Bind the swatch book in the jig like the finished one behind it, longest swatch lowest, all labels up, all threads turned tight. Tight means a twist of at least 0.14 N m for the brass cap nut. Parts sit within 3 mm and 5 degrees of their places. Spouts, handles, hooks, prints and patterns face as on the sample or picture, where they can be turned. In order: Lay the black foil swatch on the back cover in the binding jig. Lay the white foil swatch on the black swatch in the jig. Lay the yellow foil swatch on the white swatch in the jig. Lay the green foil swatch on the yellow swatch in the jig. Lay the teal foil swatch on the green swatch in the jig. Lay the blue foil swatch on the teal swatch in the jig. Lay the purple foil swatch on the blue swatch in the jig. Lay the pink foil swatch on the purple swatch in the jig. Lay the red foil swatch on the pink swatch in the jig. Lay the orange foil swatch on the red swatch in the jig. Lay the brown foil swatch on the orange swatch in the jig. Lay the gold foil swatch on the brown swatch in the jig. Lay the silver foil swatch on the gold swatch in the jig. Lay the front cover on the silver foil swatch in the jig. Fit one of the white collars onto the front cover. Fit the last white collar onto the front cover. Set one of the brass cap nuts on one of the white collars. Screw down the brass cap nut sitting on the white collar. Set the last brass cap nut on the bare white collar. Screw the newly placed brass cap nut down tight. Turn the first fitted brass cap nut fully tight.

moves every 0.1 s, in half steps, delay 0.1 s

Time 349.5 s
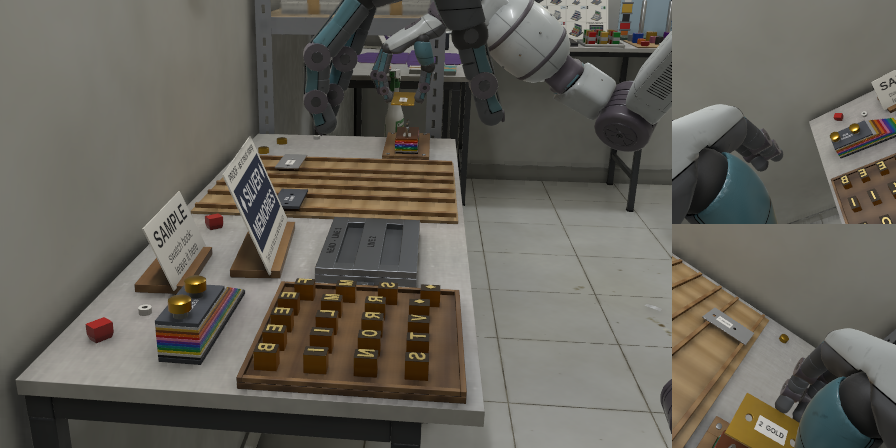C519 R535569655499600500401500512044t521524654i530589655m505589654e653578644 L513527409500600500600500505119t522514652i530370654m506370654e628484336

R501500514
hold
hold
hold
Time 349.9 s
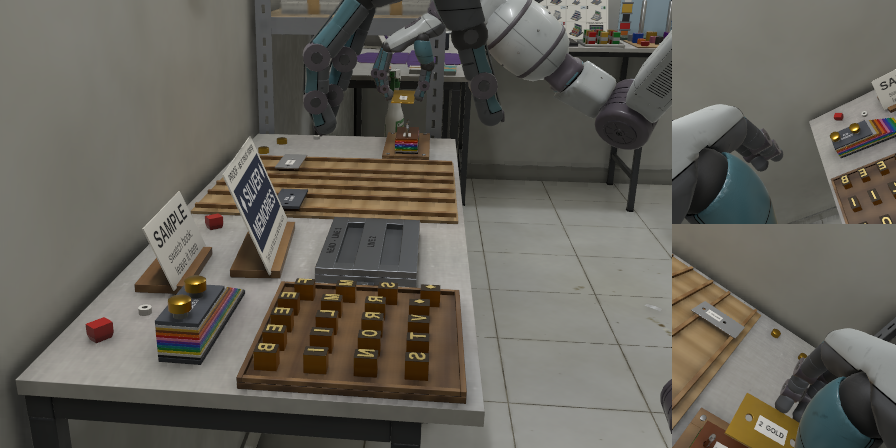C519 R535569659499600500401499513044t521524654i530589655m505589654e654577645 L513527409500600500600500505119t522514652i530370654m506370654e628484336

R506514490494498501500
R510530481490498502500
R511538479
R508538484
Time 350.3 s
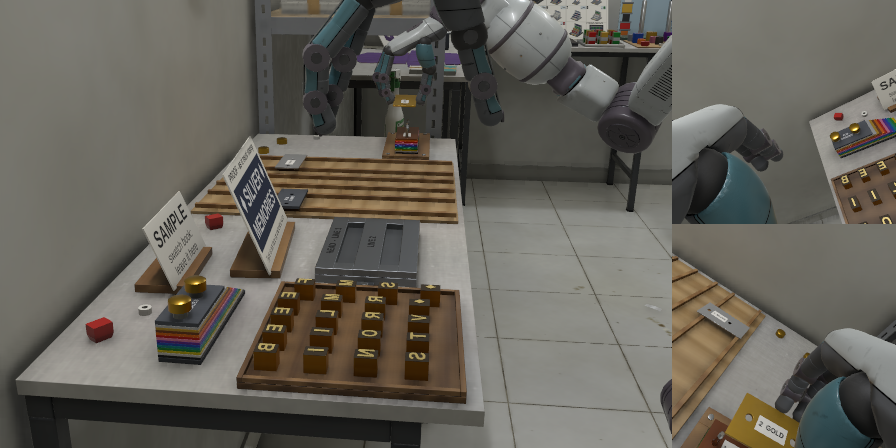C519 R536572657499600497401499512044t521524654i530589655m505589654e655579643 L513527409500600500600500505119t522514652i530370654m506370654e628484336

R505534488
R503528495
R500516500
R500510500
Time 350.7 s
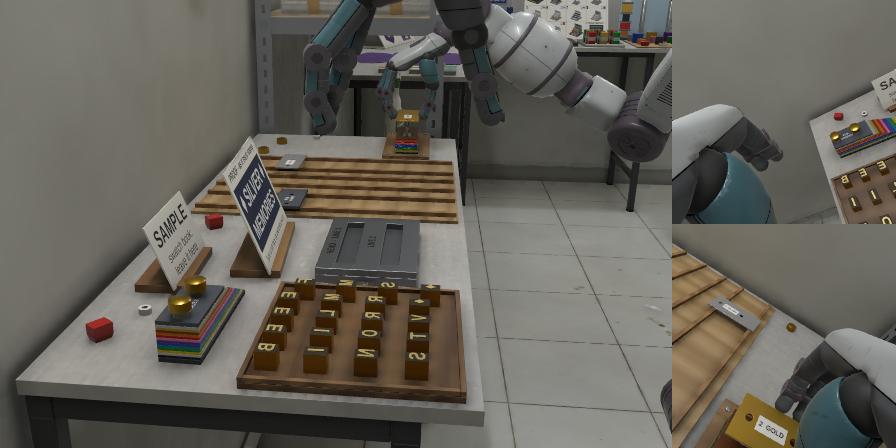C519 R538579654498600496401499512044t521524654i530589655m505589654e659583640 L513527409500600500600500505119t522514652i530370654m506370654e628484336

R500506500
hold
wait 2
R500502498
R500506498
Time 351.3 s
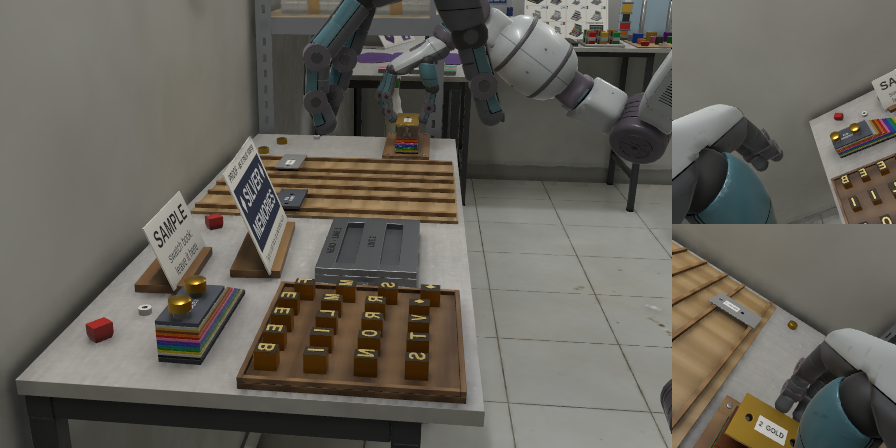C519 R538580654498600496401499512044t521524654i530589655m505589654e660583639 L513527409500600500600500505119t522514652i530370654m506370654e628484336

R500510500
R498514500
R498518500
R500520500
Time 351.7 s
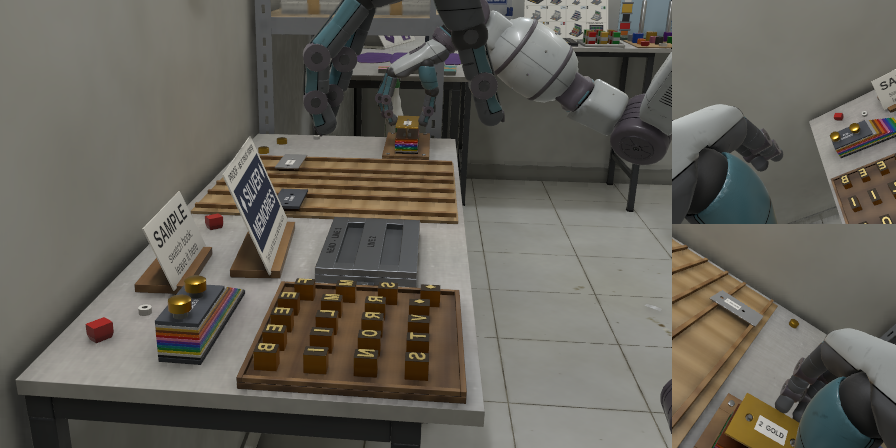C519 R538582654498600496401499512044t521524654i530589655m505589654e660584639 L513527409500600500600500505119t522514652i530370654m506370654e628484336

R500522500
R500522500t501504499i500498499
R500512500t500501500i500499500m500499500
R500504500t500499500i500501500m500501500
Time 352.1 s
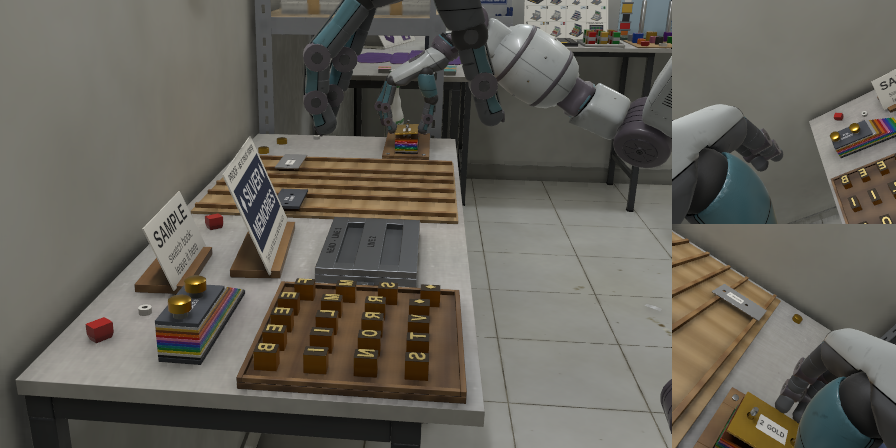C519 R538586654499600496401499512044t521524654i530589655m505589654e661585637 L513527409500600500600500505119t522514652i530370654m506370654e628484336

hold
Rt500499500i500502500m500502500
Rt500499500i500502500m500502500
Rt500496500i500503500m500503500
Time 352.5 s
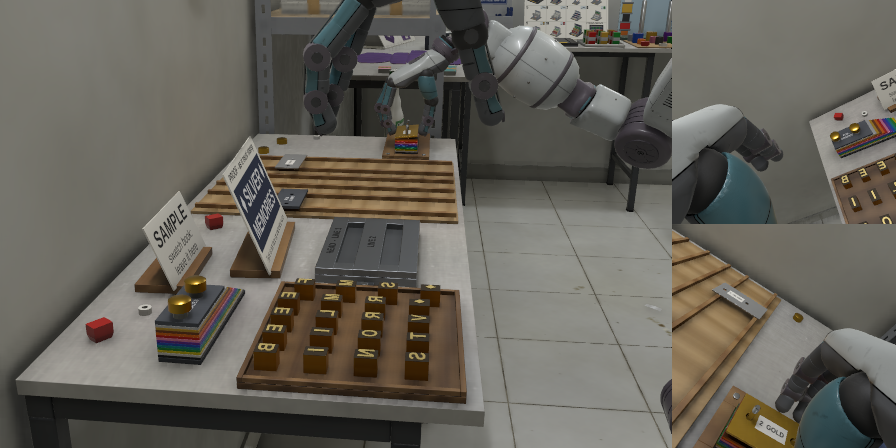C519 R538587654498600496401499512047t521523654i530590655m505590654e662585637 L513527409500600500600500505119t522514652i530370654m506370654e628484336

Rt500495500i500506500m500505500
Rt501497500
Rt501500500i500503500
hold
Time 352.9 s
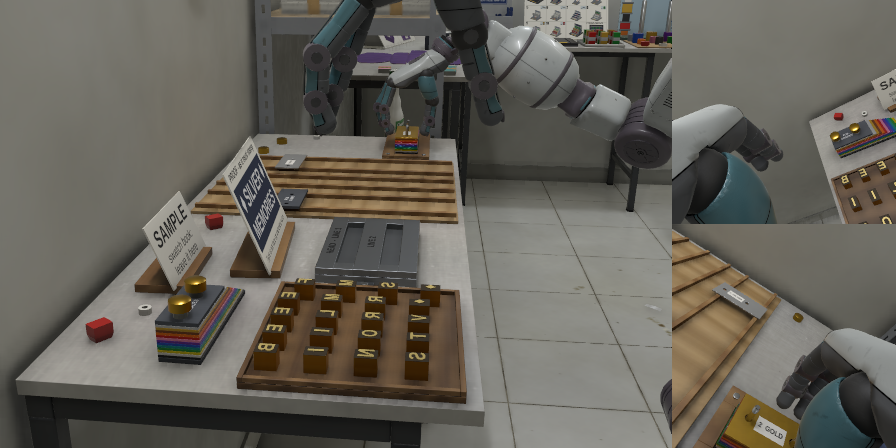C519 R538587654498600496401499512056t521519654i530596655m505595655e662585637 L513527409500600500600500505119t522514652i530370654m506370654e628484336

Ri500499500
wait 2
R500482500
R498462499e482490511
R486442493e465482517
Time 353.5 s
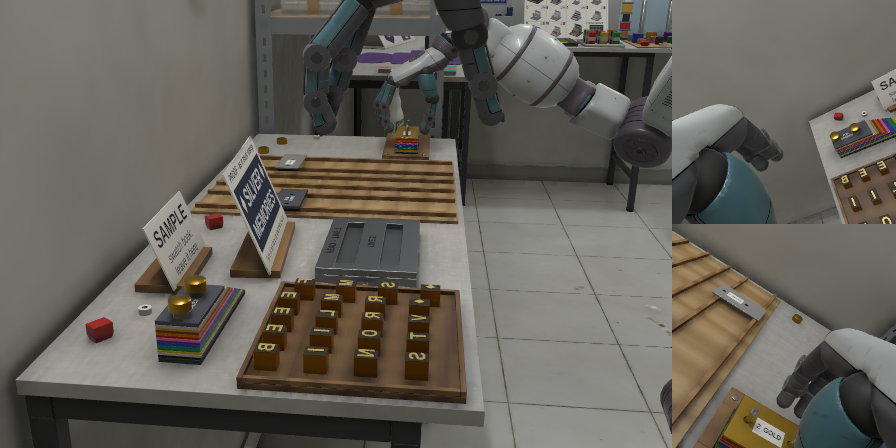C519 R538584654498600496401499512056t521520654i530596655m505596655e661585638 L513527409500600500600500505119t522514652i530370654m506370654e628484336

R471434484t500502500i500498500m501498500e447476519
R444446473t500504499i500496499m501499500e428476516
R421468462t500502500i500499500m500499500e415482504
R407490455t500501500e411488491
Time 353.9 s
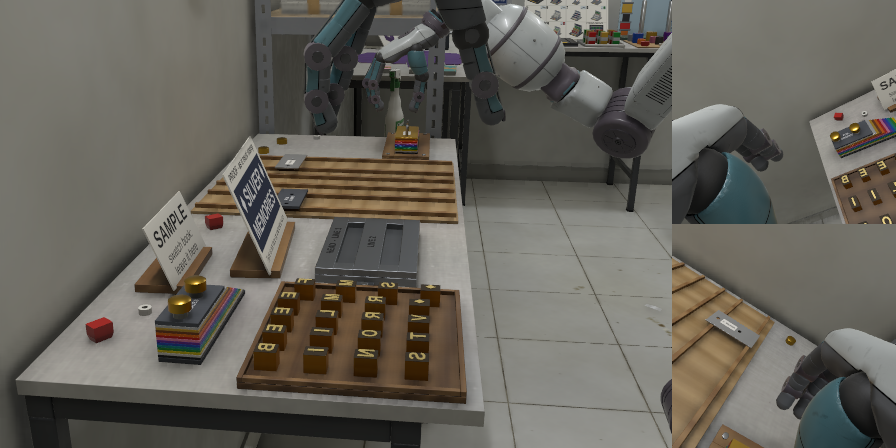C519 R529573650499600496401499512051t521522653i530593655m506595655e651581641 L513527409500600500600500505119t522514652i530370654m506370654e628484336

R404500453502500500500i500501500e415492482
R406510453
R407516455502502501500
R409522454
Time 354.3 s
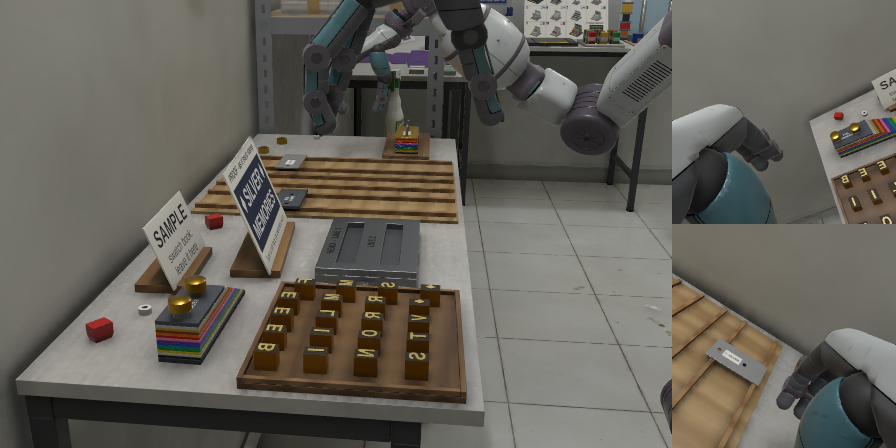C519 R509573640500600497401500512052t521522653i530594655m506595654e632578638 L513527409500600500600500505119t522514652i530370654m506370654e628484336

R411530456503502503500
R411540458
R416548459502500501500
R423548461502500501500
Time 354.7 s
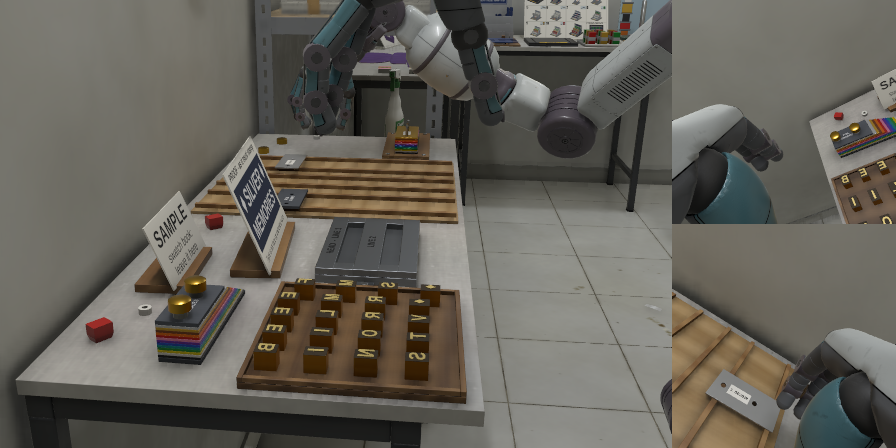C519 R490580631500600498401500513052t521522653i530594655m505595654e617578631 L513527409500600500600500505119t522514652i530370654m506370654e628484336

R432544465
R448534474
R465526484
R484514492
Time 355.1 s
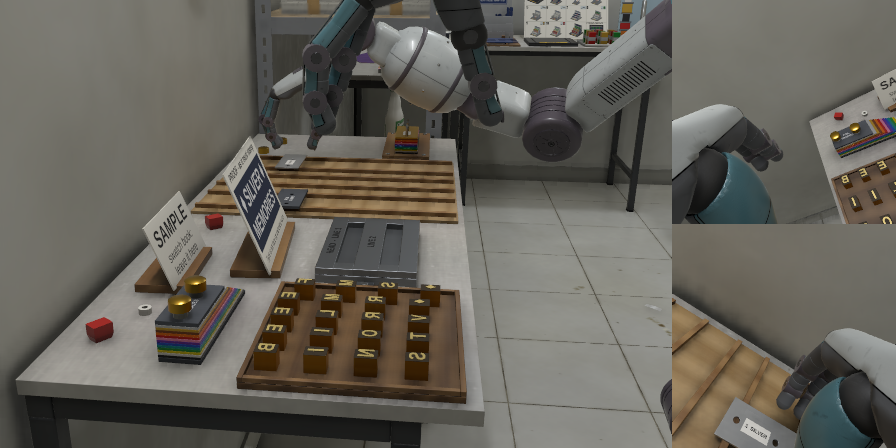C519 R477588625500600499401500513052t521522653i530594655m505595654e607578623 L513527409500600500600500505119t522514652i530370654m506370654e628484336

R495506497
hold
hold
R502512500
R502524500502500500500
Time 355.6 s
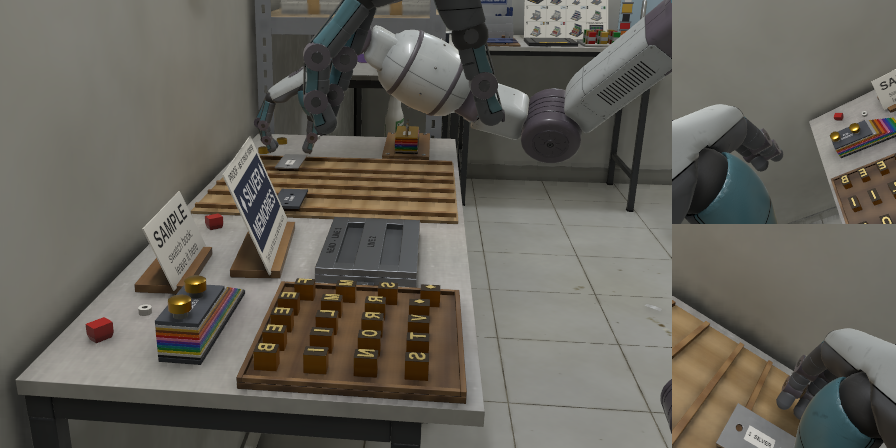C519 R476590624499600499401499513052t521522653i530594655m505595654e606578622 L513527409500600500600500505119t522514652i530370654m506370654e628484336

R500528500
R498524500
R500522500
R500520500
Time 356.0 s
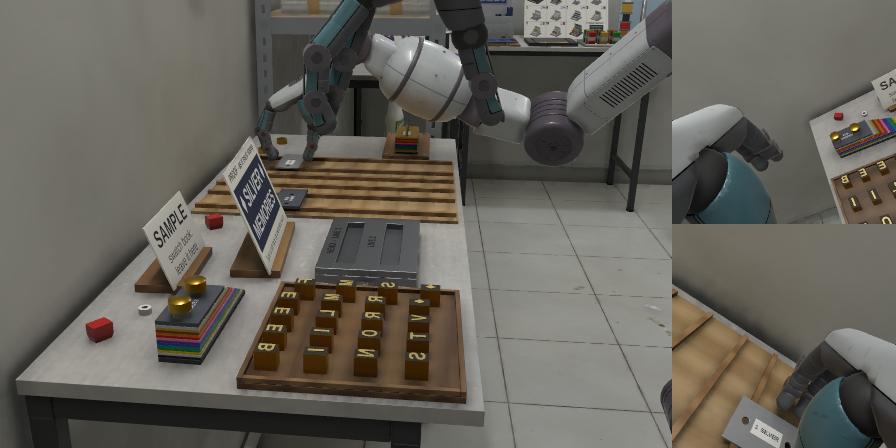C519 R476595624499600500401499513052t521522653i530594655m505595654e608579621 L513527409500600500600500505119t522514652i530370654m506370654e628484336

R500512500
hold
hold
Rt500504500i500496500m500496500
